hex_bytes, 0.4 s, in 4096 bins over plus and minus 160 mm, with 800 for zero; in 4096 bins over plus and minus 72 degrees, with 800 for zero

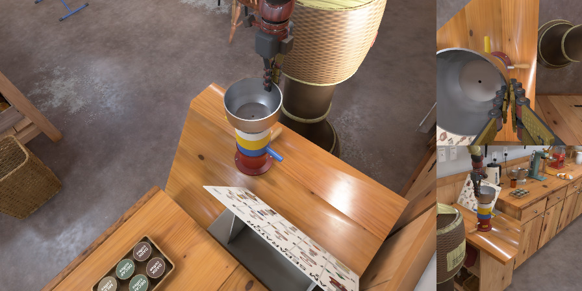R 80 599 592, -3 100 -4, 67 5 74, 2. Base. Camera 921, -9 83 55, 99 11 0

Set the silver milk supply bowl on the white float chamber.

80680786D800800800FFF800800800
